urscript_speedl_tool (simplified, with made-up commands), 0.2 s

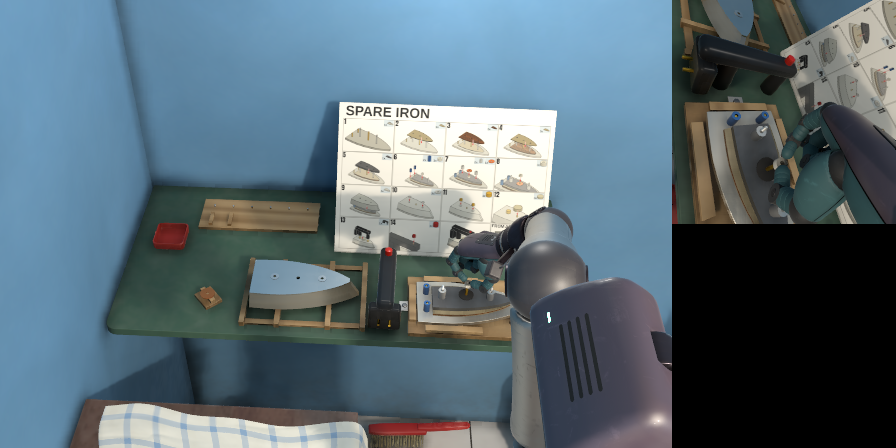R 245 1098 1040, -3 100 3, -72 -4 69, 2, tips 18 34 106, 19 58 108, 6 44 63, -10 42 56, -22 41 51. Base. Camera 2014, 0 67 74, 100 0 0

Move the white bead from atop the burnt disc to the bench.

speedl(in_tool([-0.140, -0.070, -0.125, 0.00, -0.03, 0.65]), a=5)
rq_move(255)
set_thumb([0.000, 0.000, 0.000])
set_index([0.000, 0.000, 0.000])
set_middle([0.000, 0.000, 0.000])
set_ring([0.000, 0.000, 0.000])
set_little([0.000, 0.000, 0.000])
set_base([0.000, 0.000, 0.00])
